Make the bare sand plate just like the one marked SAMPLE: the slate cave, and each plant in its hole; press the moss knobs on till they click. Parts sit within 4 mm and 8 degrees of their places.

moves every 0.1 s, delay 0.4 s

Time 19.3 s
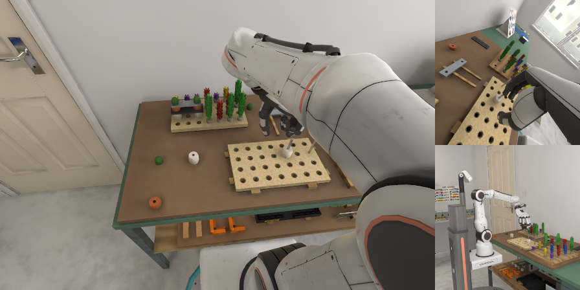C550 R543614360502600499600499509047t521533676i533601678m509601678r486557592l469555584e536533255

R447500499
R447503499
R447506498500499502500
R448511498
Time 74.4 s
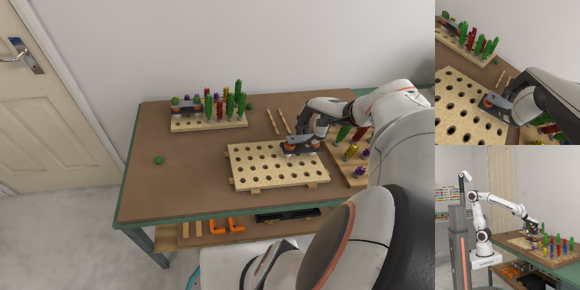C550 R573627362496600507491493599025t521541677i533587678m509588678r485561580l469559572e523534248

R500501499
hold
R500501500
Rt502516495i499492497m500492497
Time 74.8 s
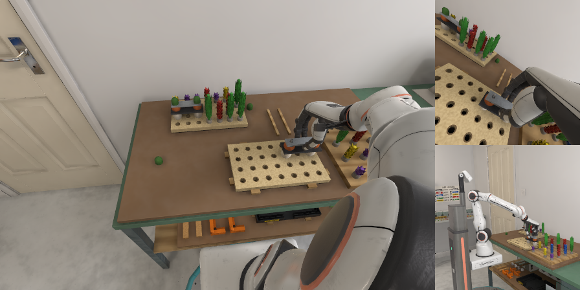C550 R573631362496600507491493599025t521541677i533587678m509588678r485561580l469559572e524534249

Rt501507499i500496499m500497499
R500500500t500499500i500501500m500501500
Rt500499500
Rt500499500i500502500m500502500
Rt500498500i500502500m500502500
Rt500496500i500505500m500505500r500500501l500500501
Rt500495500i500507500m500506500r500498506l500499502
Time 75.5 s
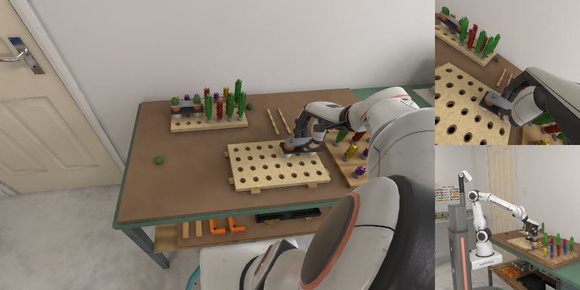C550 R573631362496600507491493599028t521540677i534588678m509589678r485561580l469559572e524534249

Rt500498500m500505500r500498505l501497507
Rr500498509l501498505
Rt500501500l502497505
R499493500r500499507l501498504
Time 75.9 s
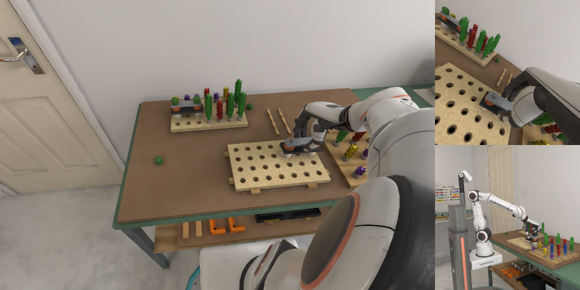C550 R573631362496600507491493599037t521536677i534594678m509594678r486560582l469559573e524534249

R498484500r500500503l501499504
R491476502r500500502
R481472506r500499501l500501502
R468473510r500499501
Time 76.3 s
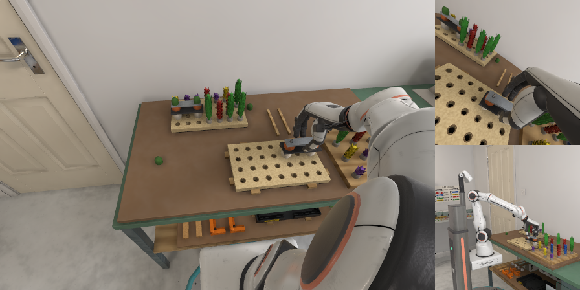C550 R573630362496600507491493599040t521536677i534597678m509596678r486558591l470555581e524534248

R456478512499499500500l500500502
R449484512
R447488512500500500500
R445493510500500500500
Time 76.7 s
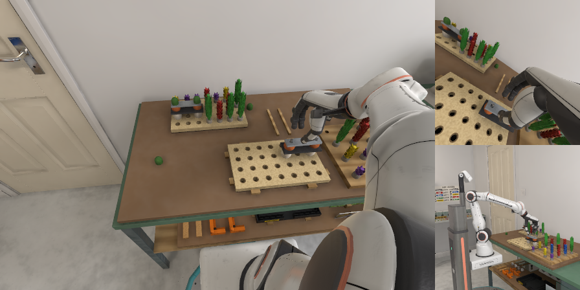C550 R565619364496600507491493599040t521536677i534597678m509596678r486557593l470555584e522535242

R445495508
R443497506500500501500
R443498504
R444499502500500501500
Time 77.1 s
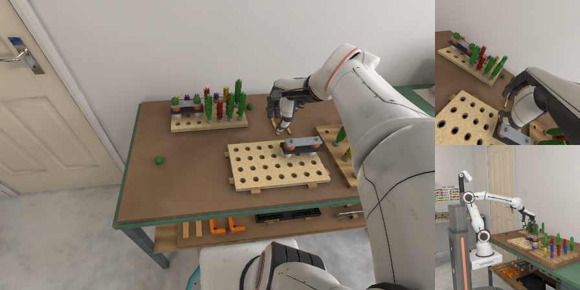C550 R542614370498600506491494599040t521536677i534597678m509596678r486557594l469555585e527537235

R444500500
R444500498500500501500
R443500495
R444501493
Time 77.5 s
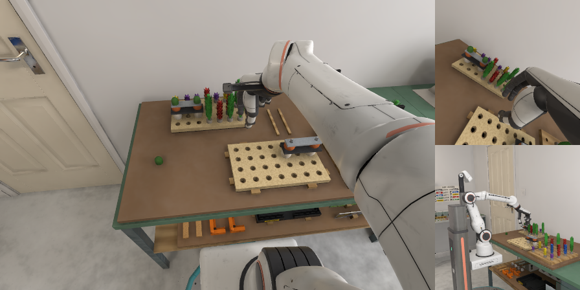C550 R518612372499600505491495599040t521536677i534597678m509596678r486557594l469555585e537536235

R444502491499500501500
R446505489499500500500
R446507488
R447511486
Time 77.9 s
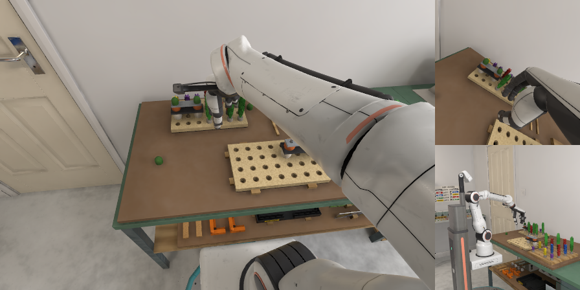C550 R493612371499600506491494599040t521536677i534597678m509596678r486557594l469555585e543535242

R449514484499499501500
R453519484
R457525484499500501500
R466532486
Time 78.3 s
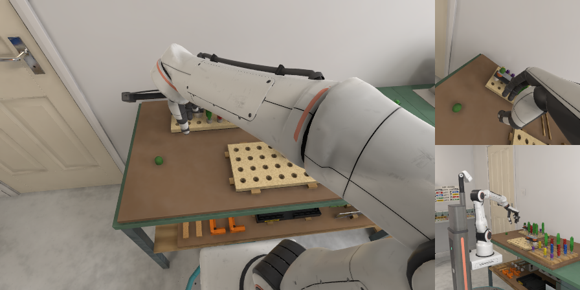C550 R469615366500600505492495600040t521536677i534597678m509596678r486557594l469555585e542533253

R476536489
R488534494
R496528498
R501517500
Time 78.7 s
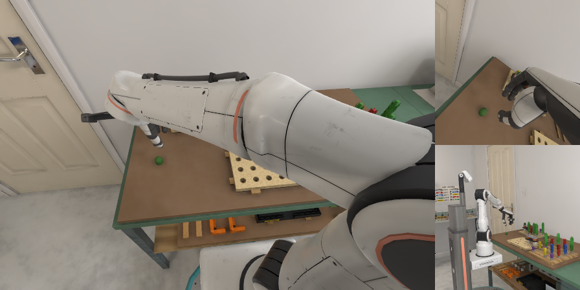C550 R450626360501600505491495600040t521536677i534597678m509596678r486557594l469555585e534532262

R502510499
R502504500
R501502500500500500500
R501501500
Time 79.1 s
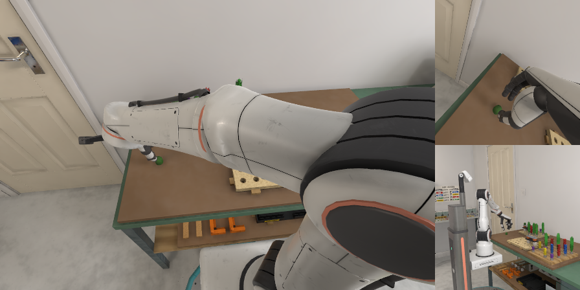C550 R446638358500600504491496600040t521536677i534597678m509596678r486557594l469555585e529533266

hold
hold
hold
R503504500
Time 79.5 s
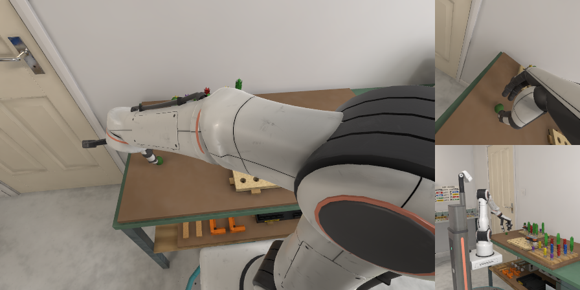C550 R446640358500600504491496600040t521536677i534597678m509596678r486557594l469555585e528533266

R504510499t500502500i500497500m500498500
R503515499501500501500t500506500i500494500m500495500
R502516499i500494500m500495500
R501514499t500505500i500494500m500495500
R501510500500500500500t500504500i500494500m500495500
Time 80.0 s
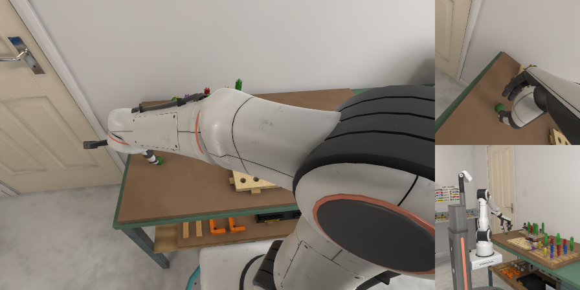C550 R447642358500600504491496600039t521536677i534596678m509596678r486557594l469555585e528533267

Rt500504500i500494500m500495500
R501501500t500505500i500494500m500495500
Rt501500500i500499500m500495500
Rt500502499i500497499m500499499
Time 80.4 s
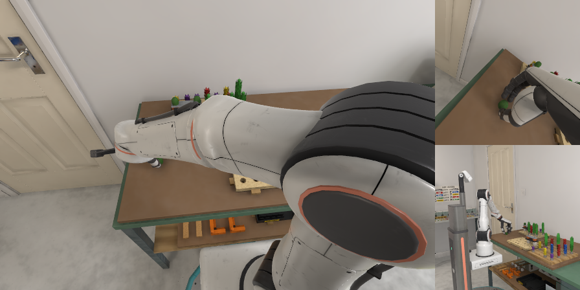C550 R447648358499600505491495599025t521543677i534588678m509589678r486557594l469555585e526533268

Rt501510497i499494498m500496498r500500499l501501498
Rt502518495i498490497m500493497r500500496l501501496
Rt502520495i498489497m500492497
Rr500500496l501501496
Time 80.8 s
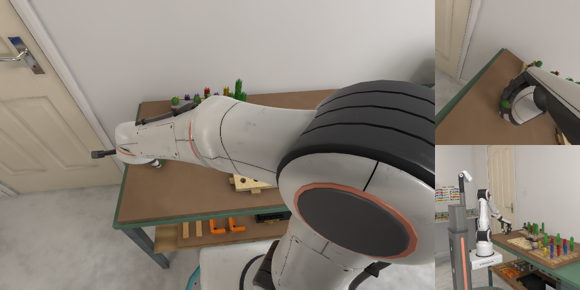C550 R447649358499600505491495599021t521543677i534585679m509585678r486557594l469555585e525533268

Rt502520494i498489496r500500496l501501496
R501493500m499492496r500501496
R502484500t503520494r500501496l500501497
R507472502t504522493i497489496m499491496r500501496l500501497
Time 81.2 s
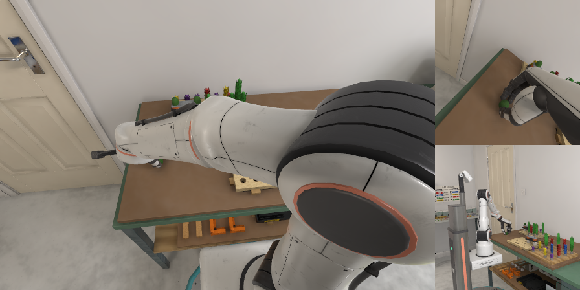C550 R447649358499600505491495599018t521545677i534584679m509585678r486557590l470556581e525533268

R513464505500499500500i497488496r500501496l500501497
R522464508500498500500t504524493i497487496m500490496r500501496l500501497
R532467512500497500500t504525492i498486495l500501497
R541473515500496500500r499502498
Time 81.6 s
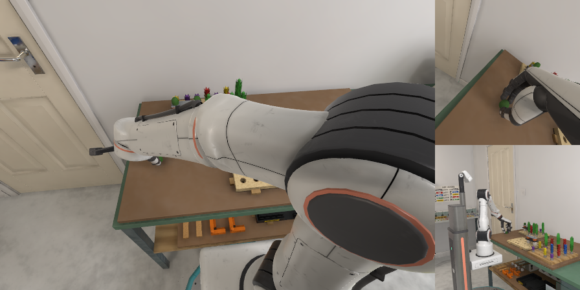C550 R448642358499600505491495599017t520546677i534584678m508585677r486558584l470558576e529532266

R546479515500496500500i497486495
R550485515500496499500
R550489513500496499500m499489495r500502499
R551492511500496499500
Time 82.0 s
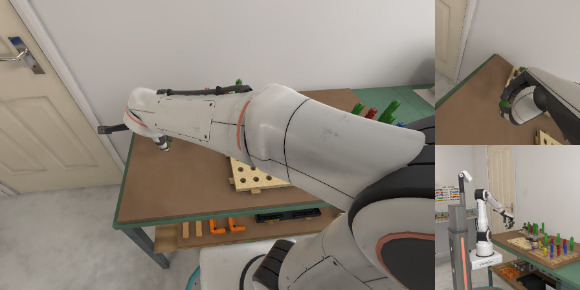C550 R461628363499600505487495599017t520546676i535584678m509585678r486559580l469559573e538532257

R554493509500496499500
R554493507501495499500
R553494504501495499500
R554494502500496499500
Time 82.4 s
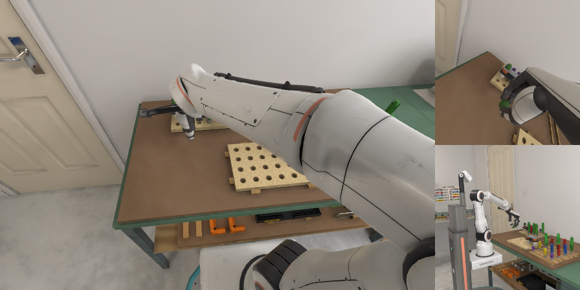C550 R483623368498600504480496598017t520546676i534584678m508585677r486561580l469559572e542534247

R554494501500496499500
R552494498500495499500
R554494495500495499500
R553494493500495499500
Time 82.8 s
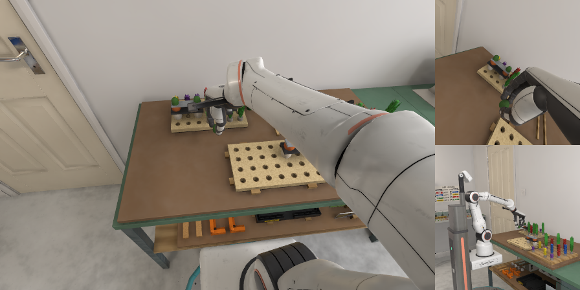C550 R506621370498600505474495596017t520546676i534584678m508585677r486561579l469559572e538536238

R553494492499495499500
R552495489499496498500
R551496487499496498500
R549497486499495499500
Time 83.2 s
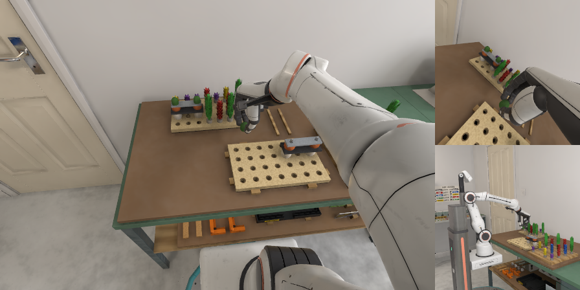C550 R529618368497600506467494594017t520546676i534584678m508585677r486561579l469559572e530536236

R546499486498496499500
R537502487498497499500
R524506490498497499500
R513509495
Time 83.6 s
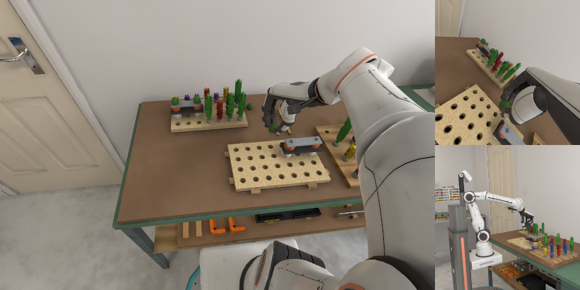C550 R551616363497600506461493592017t520546676i534584678m508584677r486561579l469559572e523535241

R504510498
R500508499
R499504500
R499502500
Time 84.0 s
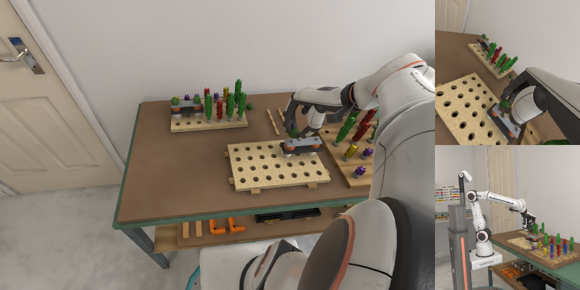C550 R562618358497600505458494590017t520546676i534584678m508585677r486561579l469559572e523534247

hold
R500501500
hold
hold
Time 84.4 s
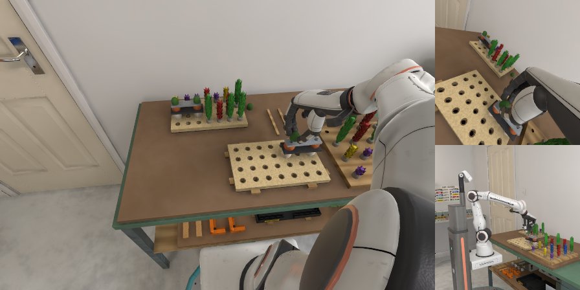C550 R562620358498600504457495590017t520546676i534584678m508585677r486561579l469559572e524534247

hold
R500500500
R499501502
R499503504500500499500
R500506505
R501507504
R500505501
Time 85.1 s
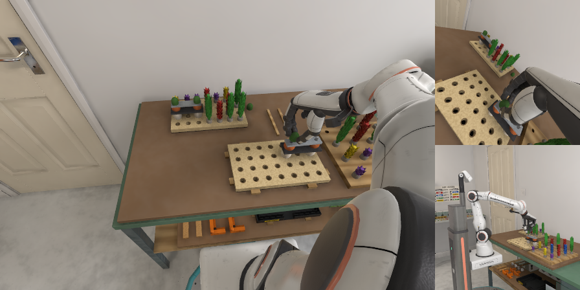C550 R562621359498600504457495590017t520546676i534584678m508585677r486561579l469559572e524534248

R500503499500500500500
hold
hold
hold
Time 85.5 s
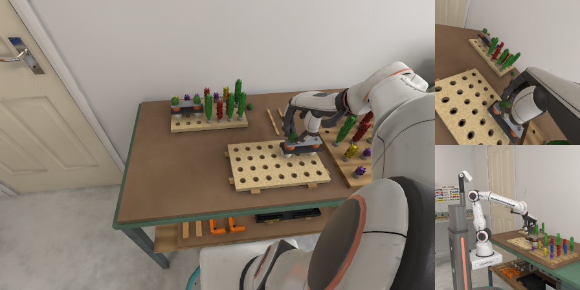C550 R562623360498600504457496590017t520546677i534584678m508584677r486561579l469559572e525534249

R500501499t505533488i497483494m500486494
R500504499t505539484i496480492m499483492
R500507500t506540484i496478492m499482492
R500509500
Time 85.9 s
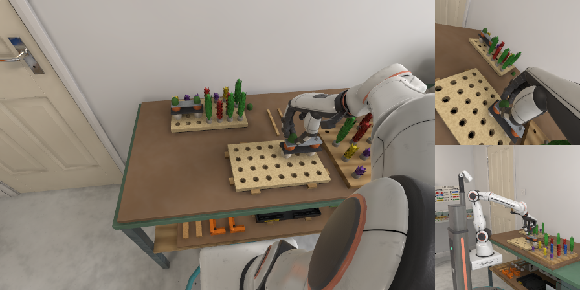C550 R562624360498600504457496590017t520546676i534584678m508584677r486561579l469559572e525534249

R500510500t506540484
R500513500
R500515500
R500515500
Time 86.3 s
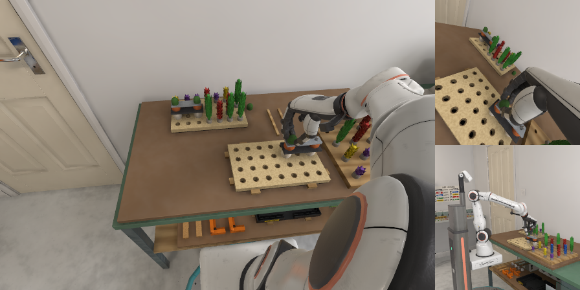C550 R562625360498600504457496590016t520547676i535583678m508584677r486561579l469559572e525534249

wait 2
R500513500t506537486i495481493m500484493
R500509500t505533488i496483494m500486494
R500504500t505531489i496484494m500487494
R500500500t504530489i496484494
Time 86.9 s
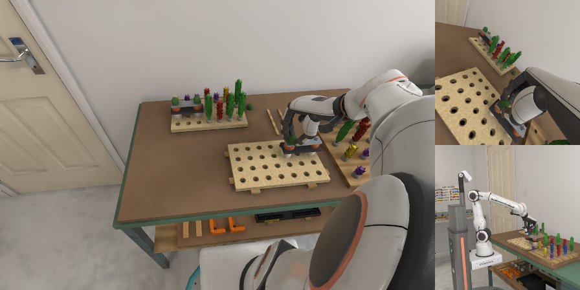C550 R562626360498600505458495590016t520547676i535583678m508584677r486561579l469559572e526534250

R500497500t504528490i496485494m500488494
R500497500t504528491i497485495m500488495
R500497500t504527491
hold
Rt504526491i496486495m499488495
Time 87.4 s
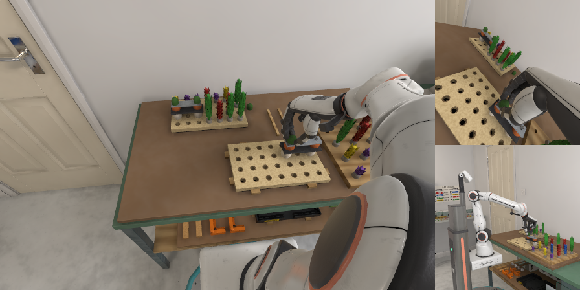C550 R562625360498600504457496590016t520546676i534583678m509584677r486561579l469559572e525534249

Rt502516495i498491497m499493497
Rt500503499i500499499m500499499
R500498500t500499500i500501500m501501500
Rt500499500i500502500m501502500
Rt500499500i500502500m500502500
Rt500498500i500502500m500502500
R500497499t501494500i499509500m500507500r500498503l501498503
R500489499t501491500i499510500m500509500r500499505l500498505
